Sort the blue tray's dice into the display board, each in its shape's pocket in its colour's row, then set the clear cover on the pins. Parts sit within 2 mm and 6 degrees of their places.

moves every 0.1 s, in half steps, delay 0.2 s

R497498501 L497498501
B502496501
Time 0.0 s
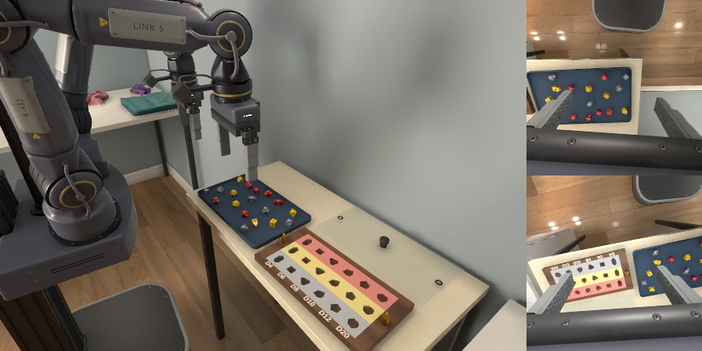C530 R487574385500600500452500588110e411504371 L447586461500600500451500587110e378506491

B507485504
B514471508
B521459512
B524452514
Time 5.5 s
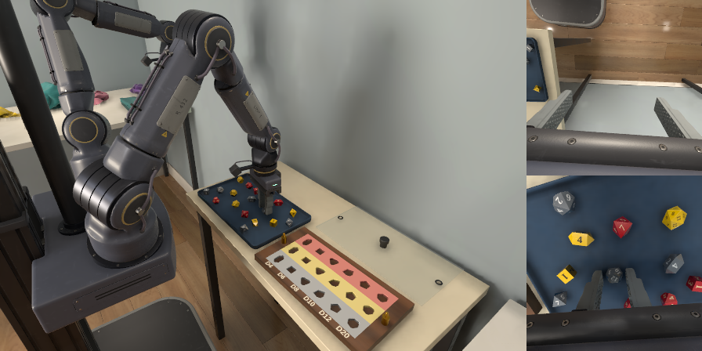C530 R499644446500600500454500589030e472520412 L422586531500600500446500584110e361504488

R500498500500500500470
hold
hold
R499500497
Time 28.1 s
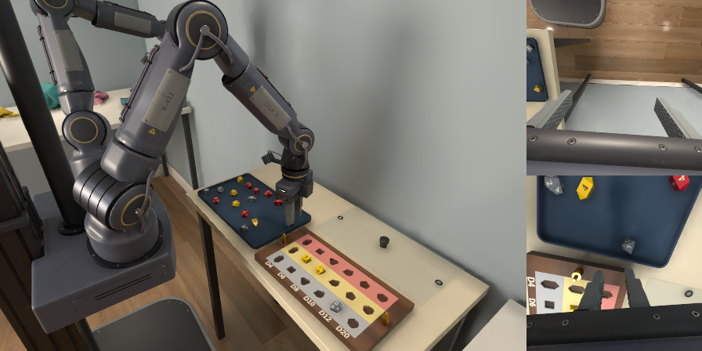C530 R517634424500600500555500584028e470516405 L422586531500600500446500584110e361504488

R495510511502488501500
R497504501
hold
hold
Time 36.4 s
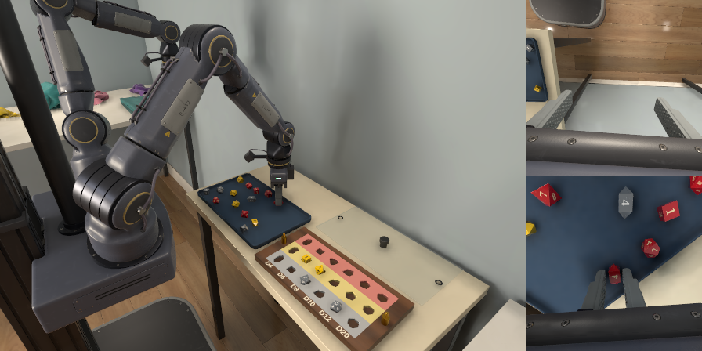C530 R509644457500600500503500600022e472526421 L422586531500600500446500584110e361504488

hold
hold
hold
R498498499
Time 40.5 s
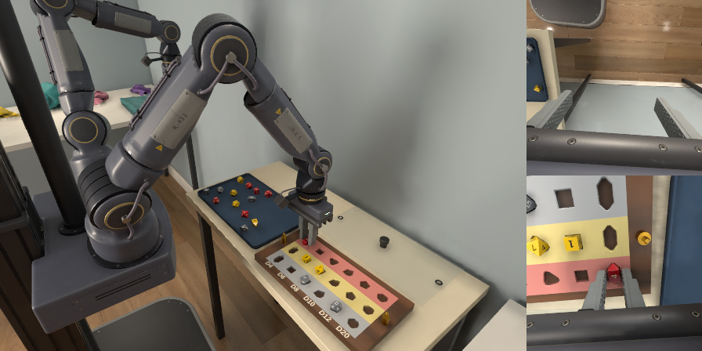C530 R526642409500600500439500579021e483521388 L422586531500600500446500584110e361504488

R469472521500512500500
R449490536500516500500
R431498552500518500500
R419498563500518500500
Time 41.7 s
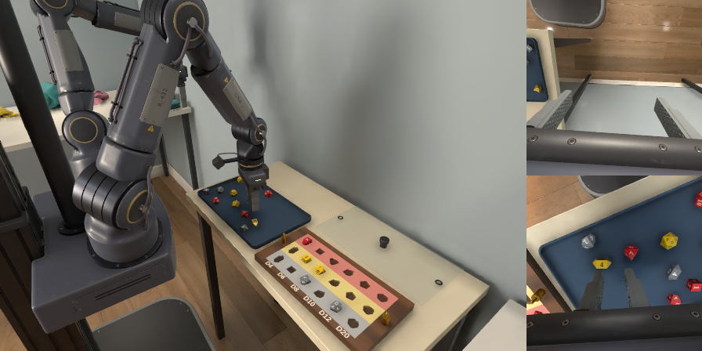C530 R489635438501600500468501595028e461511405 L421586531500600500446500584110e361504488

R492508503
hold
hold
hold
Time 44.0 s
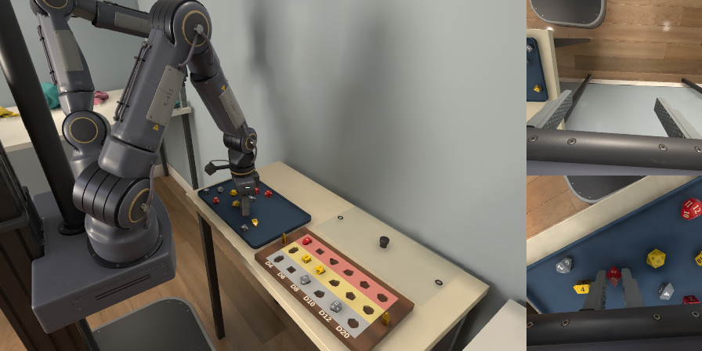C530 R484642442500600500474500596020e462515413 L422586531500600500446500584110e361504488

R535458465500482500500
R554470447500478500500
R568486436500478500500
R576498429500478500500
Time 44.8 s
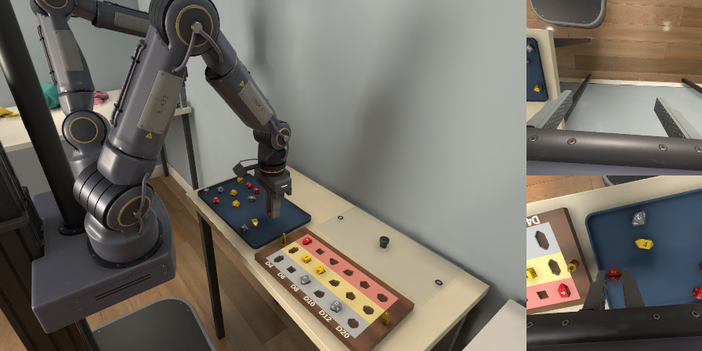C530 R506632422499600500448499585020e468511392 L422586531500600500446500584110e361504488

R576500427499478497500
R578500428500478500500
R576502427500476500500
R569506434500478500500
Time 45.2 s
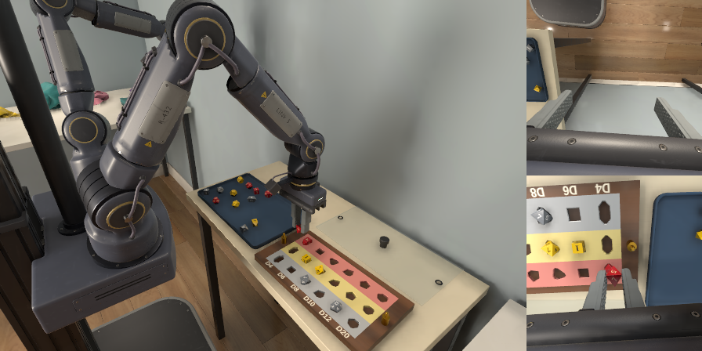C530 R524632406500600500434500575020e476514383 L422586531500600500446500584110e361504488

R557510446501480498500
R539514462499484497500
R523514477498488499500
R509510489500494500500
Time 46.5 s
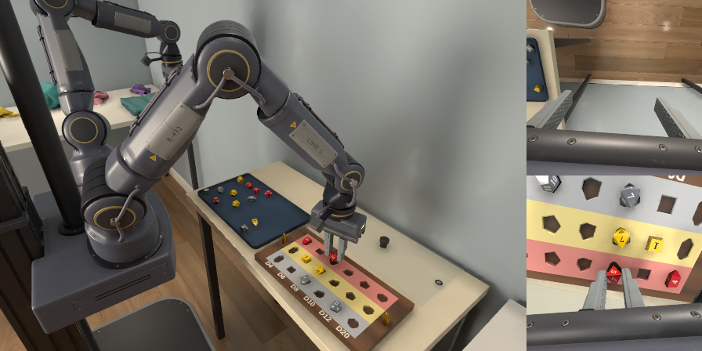C530 R540639391503600503419500559020e487524374 L422586531500600500446500584110e361504488

R498504499501500498508
hold
hold
hold
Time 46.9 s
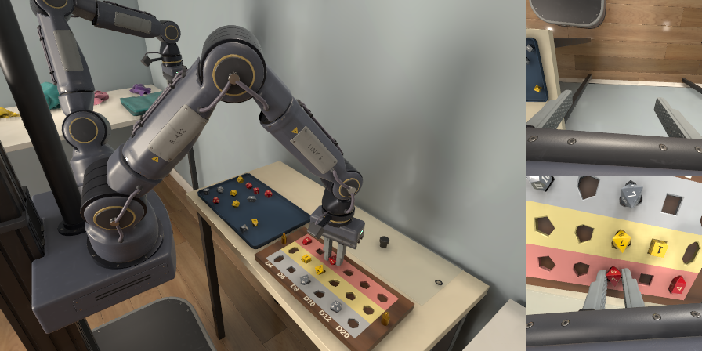C530 R540643391503600504419500559020e489525374 L422586531500600500446500584110e361504488

hold
R500496500
R500484500
R497470501501500503500
R494458504501504503500
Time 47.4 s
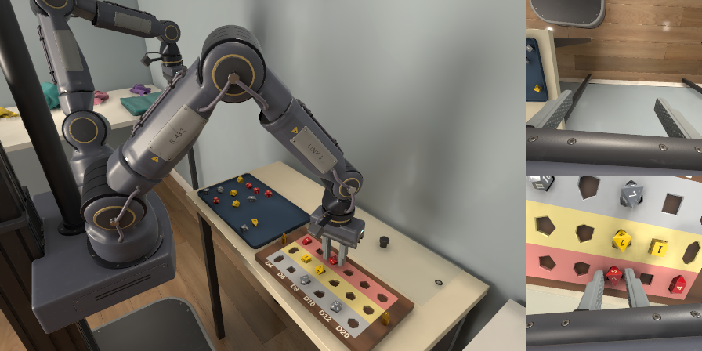C530 R540642391503600504419500559028e489525374 L422586531500600500446500584110e361504488

R491456511499512502494
R476472529499522502500e478478525
R463490549500528500500
R449498569500532500500
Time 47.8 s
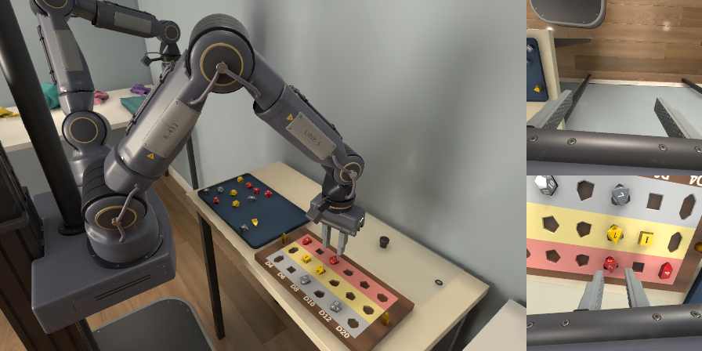C530 R539634393502600504423499564028e485521374 L422586531500600500446500584110e361504488

R440498581499532502500
R435498587499534502500
R436500585499532502500
R435500587501532503500
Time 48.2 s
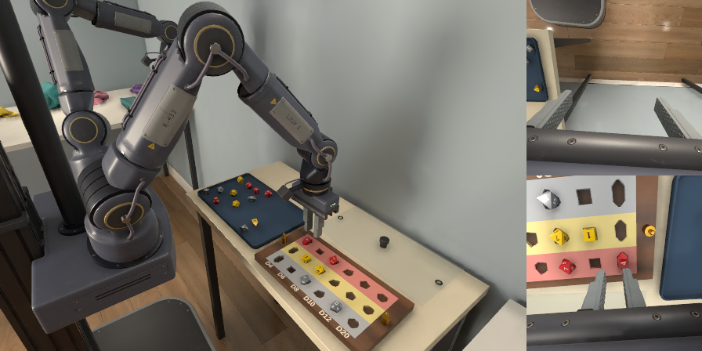C530 R528634409502600503440499580022e480517383 L422586531500600500446500584110e361504488

R438498584502532501500
R435498587500534500500
R436498585499534502500
R433500586499532502500
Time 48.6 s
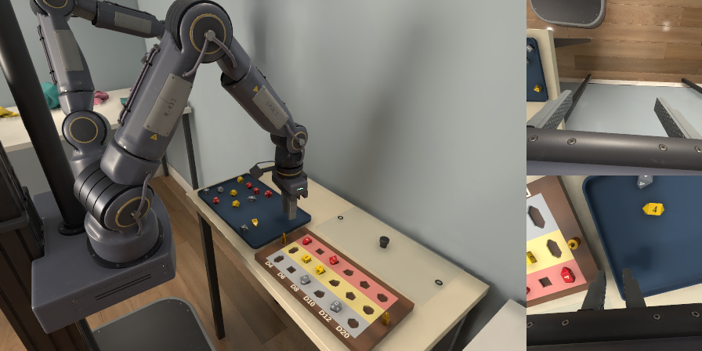C530 R514634428502600502462499592022e473515395 L422586531500600500446500584110e361504488

R436500585499532502500
R435502587499532502500
R438504584501532503500
R447510570502530501500
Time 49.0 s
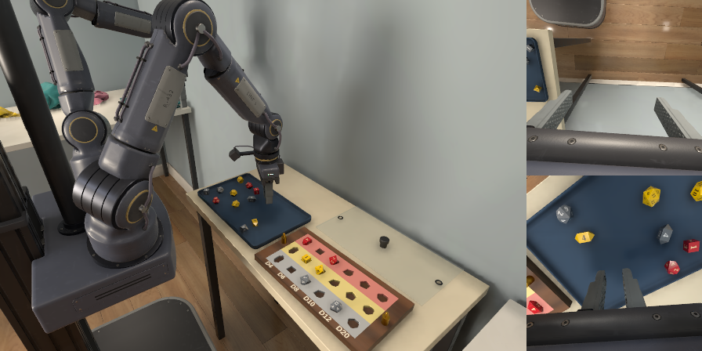C530 R500634447501600500486500599022e464514409 L422586531500600500446500584110e361504488

R458514556500528500500
R474516534499520502500
R486514518501512503500
R494506504502506501500
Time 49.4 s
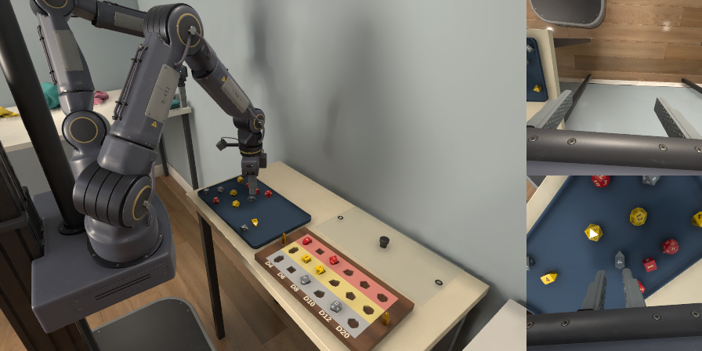C530 R489636461501600500508500600022e456517422 L421586531500600500446500584110e361504488

R498502499
hold
hold
hold
hold
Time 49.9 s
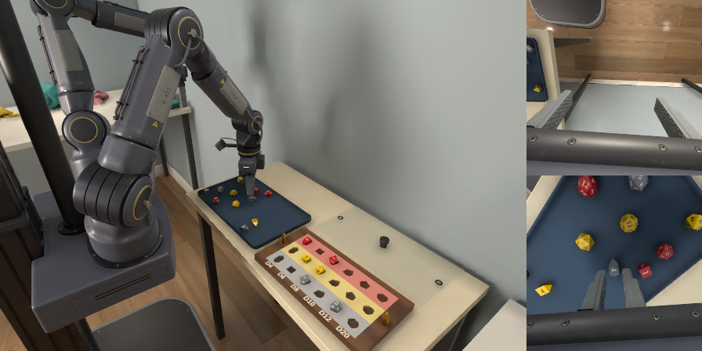C530 R488638463500600500512500599022e455519424 L421586531500600500446500584110e361504488

R500498496
hold
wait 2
R501518498
R501534498500502500500
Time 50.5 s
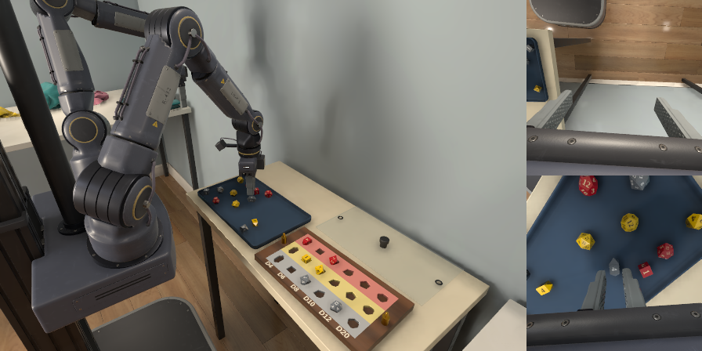C530 R488638462500600500511500599022e455519424 L421586531500600500446500584110e361504488

R501532498
R499520497
hold
R498502499
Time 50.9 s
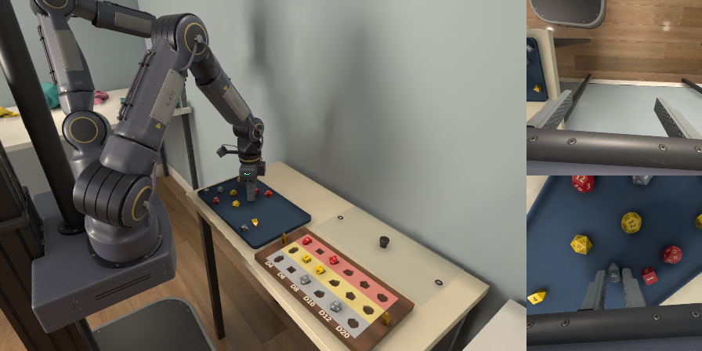C530 R488643462500600500512500599022e457522427 L422586531500600500446500584110e361504488

hold
R499498497500500500478
R499498497
hold
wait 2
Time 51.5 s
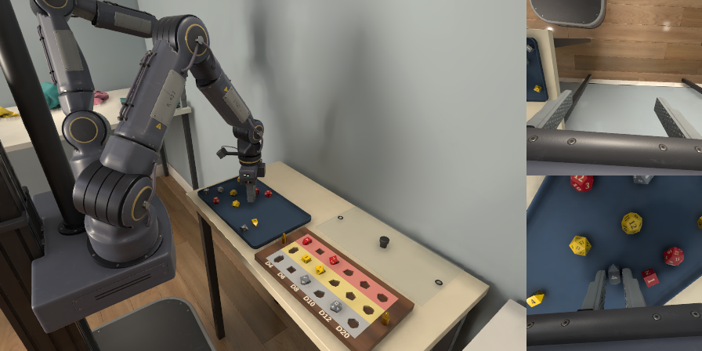C530 R488645462500600500512500599022e458522428 L421586531500600500446500584110e361504488

hold
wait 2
R499492497
R501478498
R500464496500498500500
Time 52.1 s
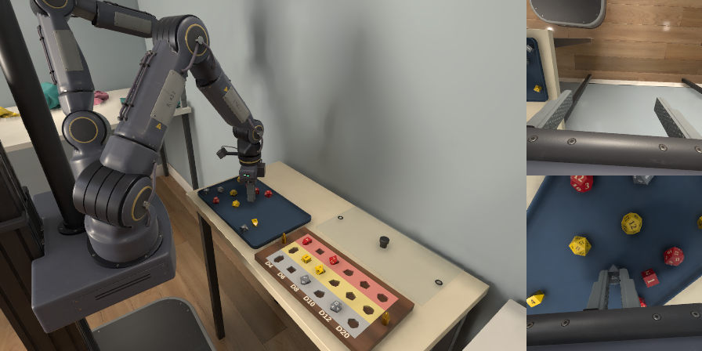C530 R488645462500600500512500599014e458523428 L421586531500600500446500584110e361504488

R502454490500492500500
R507450475500486500500
R511454455500480500500
R517464433500474500500
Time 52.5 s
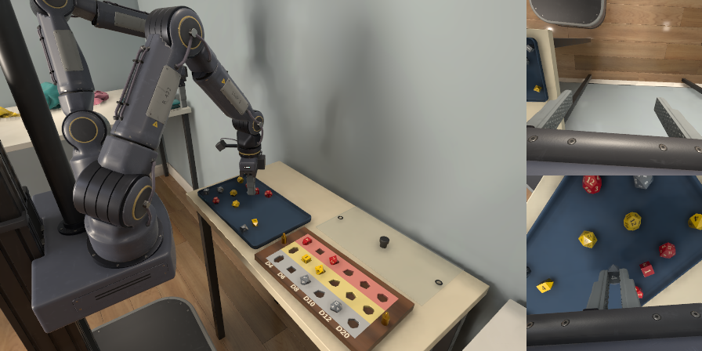C530 R489636461500600500508500600014e456519424 L421586531500600500446500584110e361504488

R523478414500472500500
R525490404500474500500
R525496404500474500500
R526498402497472501500
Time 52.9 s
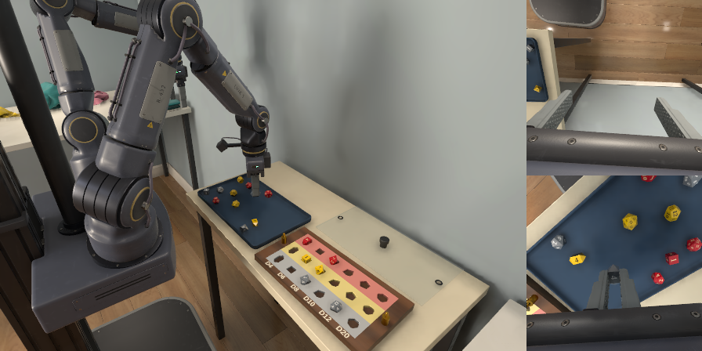C530 R493630446500600501489500599014e458512410 L421586531500600500446500584110e361504488

R526500402497472501500
R523500403500474500500
R523498403500474500500
R526500402500474500500
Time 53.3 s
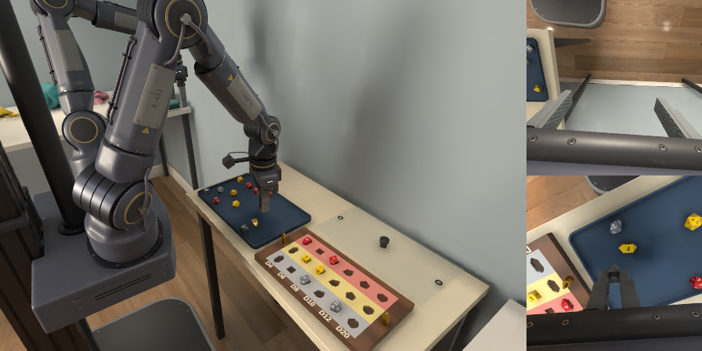C530 R499630425500600500469500595014e463509396 L422586531500600500446500584110e361504488

R525502404498472499500
R523504414498474499500
R519506428500476500500
R513508447500480500500
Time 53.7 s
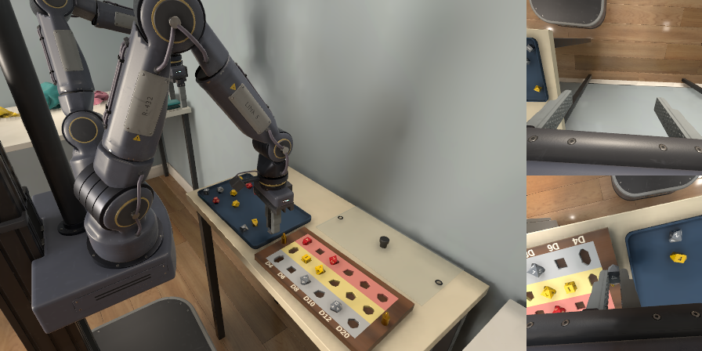C530 R505630404500600500450500587014e466508381 L422586531500600500446500584110e361504488

R508508468498486499500
R502506486498492499500
hold
hold
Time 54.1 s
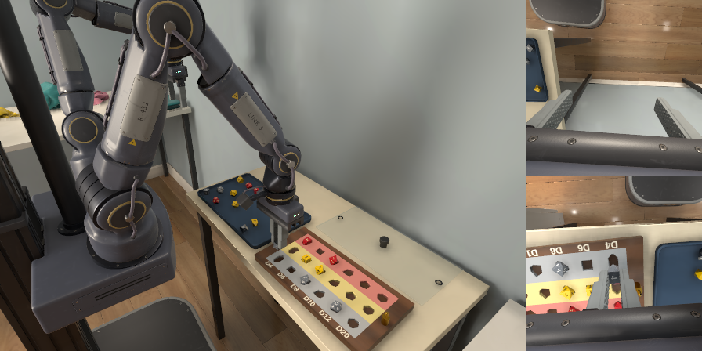C530 R507632394500600500439500579014e467509375 L422586531500600500446500584110e361504488

hold
hold
hold
R497500501
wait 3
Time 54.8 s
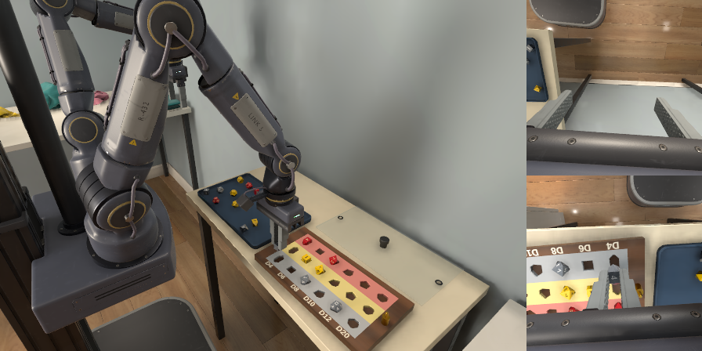C530 R507633394500600499439500579014e468509375 L422586531500600500446500584110e361504488

R500510500
R500522500
R500530500
R500532500503498499500
R498528499
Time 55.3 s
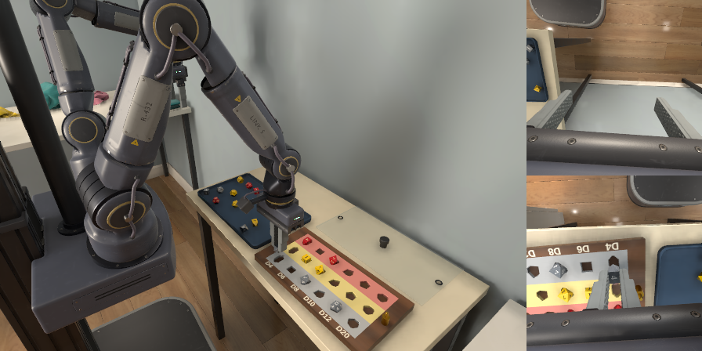C530 R508635394500600499439500579014e470510377 L422586531500600500446500584110e361504488

R499524497500500500500
R498516499
R498506499500500500510
R498500499500500500508
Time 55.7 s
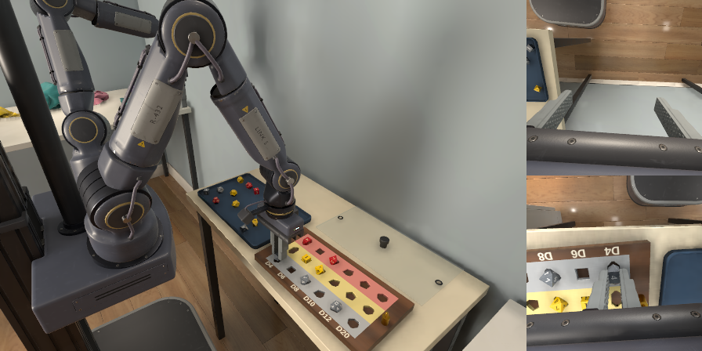C530 R508642394500600500438500578014e475513379 L422586531500600500446500584110e361504488

hold
hold
R499498497
R499486497
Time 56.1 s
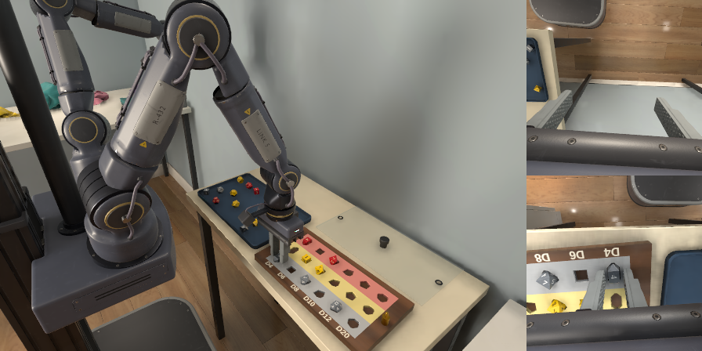C530 R508643394500600500438500578024e476514380 L422586531500600500446500584110e361504488

R498470499501502498500
R496458505501506498500
R491458511500512500503
R480472526500520500500
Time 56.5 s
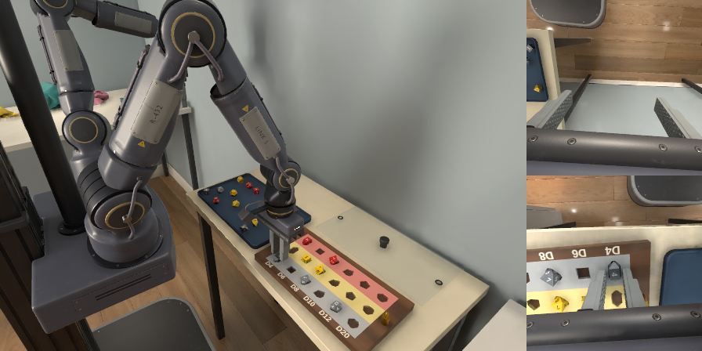C530 R508639394500600500438500579022e473512378 L422586531500600500446500584110e361504488

R466490546500528500500
R452500564500530500500e480492550
R444500576500532500500
R443500578500532500500
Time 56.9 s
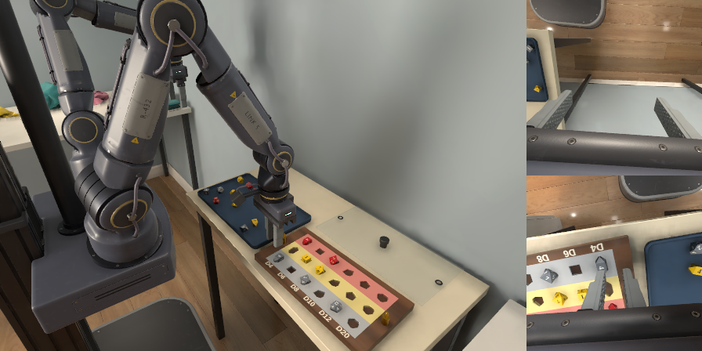C530 R504634400500600500450500587025e467509380 L422586531500600500446500584110e361504488

R441504579502532501500
R451510566502528501500
R461514553500526500500
R475516531500520500500
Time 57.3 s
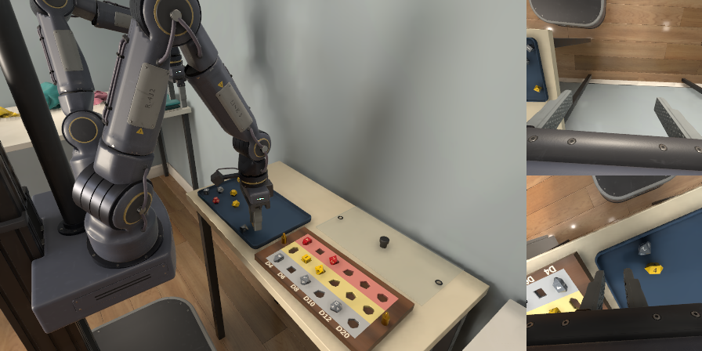C530 R491634417500600500472500596025e461507393 L422586531500600500446500584110e361504488

R486514516502512501500
R496508505502506501500
hold
hold
